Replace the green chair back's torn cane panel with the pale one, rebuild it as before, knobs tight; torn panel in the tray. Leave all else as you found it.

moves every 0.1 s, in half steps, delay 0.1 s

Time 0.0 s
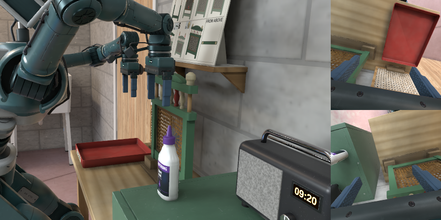C512 R492547473500600500464500593110e451484411 L463556564500600500462500593110e418521620

hold
R500494500 L500494500
R500480500e500482500 L500480500e500482500
R500464500e500464500 L500464500e500464500
R500454500e500456500 L500456500e500456500
R500456500e500458500 L500456500e500456500
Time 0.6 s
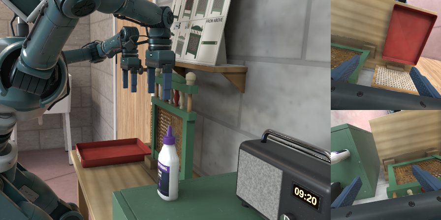C512 R492541473500600500464500593110e450480412 L463550564500600500462500593110e418517620

R500462500e500460500 L500462500e500460500
R500476500e502468499 L500476500e500472500
hold
L500500500
hold
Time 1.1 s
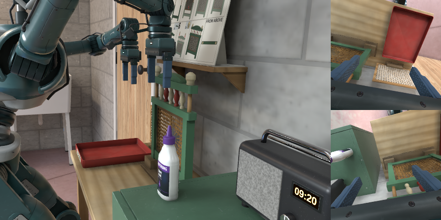C512 R493534473500600500464500593110e451471412 L463543564500600500462500593110e418508620

hold
hold
B499499500
B497494500
B493486500
B490479500
